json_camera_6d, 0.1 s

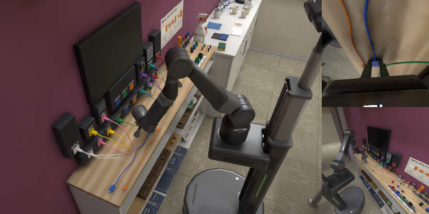R -59 128 1492, 18 41 89, -91 -28 31, 19. Base. Camera 1113, 0 -74 -67
{"arm": {"position": [-0.059, 0.128, 1.492], "rotation": [-0.373, 0.867, -0.329, -0.911, -0.275, 0.307], "gripper": 0.019}, "base": [0.000, 0.000, 0.000]}

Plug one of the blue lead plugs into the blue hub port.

{"arm": {"position": [-0.059, 0.127, 1.490], "rotation": [-0.373, 0.867, -0.329, -0.911, -0.275, 0.307], "gripper": 0.000}, "base": [0.000, 0.000, 0.000]}
